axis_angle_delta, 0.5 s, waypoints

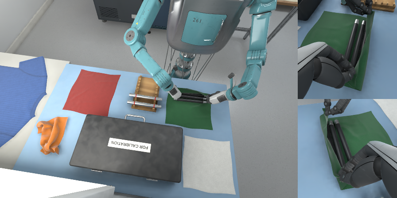R 419 -101 906, -59 2 -81, 58 71 -41, 0, tips 13 42 124, 22 48 125, 4 51 126. L 420 116 904, -59 -2 -81, -57 71 41, 0, tips 15 -49 120, 23 -54 125, 5 -50 122. Base. Camera 905 -213 1683, -46 -3 -89, -14 99 3

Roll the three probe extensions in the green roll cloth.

right position: 0.6 0.0 -0.1; rotation: -0.08 1.00 -0.01 2.7; thumb: 0.5 2.6 -1.2; index: -0.3 -1.7 -0.8; middle: 0.1 -0.9 -0.5
left position: 0.6 0.0 -0.1; rotation: 0.05 1.00 -0.01 2.8; thumb: 0.3 -1.4 -0.7; index: -0.3 1.4 -0.7; middle: -0.1 0.2 -0.1
base: 0.0 0.0 0.0
